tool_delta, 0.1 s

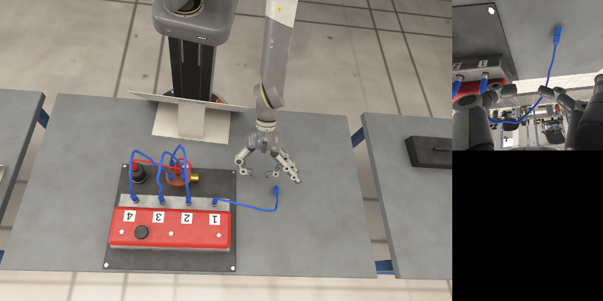R 208 876 323, 3 80 -59, 99 -12 -11, 37, tips 0 -31 158, 30 124 157, 0 29 161, -30 125 157. Base. Camera 1055, 10 90 42, 99 -11 0

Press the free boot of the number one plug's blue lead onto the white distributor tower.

R526543526491524496500t500500500i500500500m500500500r500499501 B500500500
